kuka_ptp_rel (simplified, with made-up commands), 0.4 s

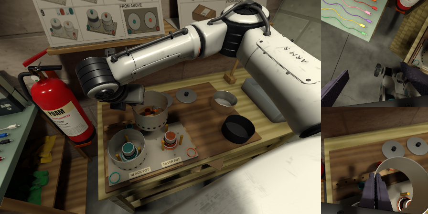R joints 100 18 -100 107 66 -97 119, 509 -98 971, 50 -29 -82, -51 -86 -1, 3. L joints 145 68 -111 106 -62 113 -115, 350 360 1158, 0 0 -100, 42 -91 0, 128. Torso joints 360. Base. Head -26 47. Camera 142 -35 1329, 61 -30 -73, -44 -90 0

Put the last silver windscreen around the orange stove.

R: PTP_REL {A1 2.68, A2 5.18, A3 -4.23, A4 15.49, A5 3.06, A6 -2.54, A7 14.66}
R: GRIP(3.4)
L: PTP_REL {A1 -0.03, A2 -0.09, A3 -0.01, A4 -0.09, A5 0.01, A6 -0.01, A7 -0.02}
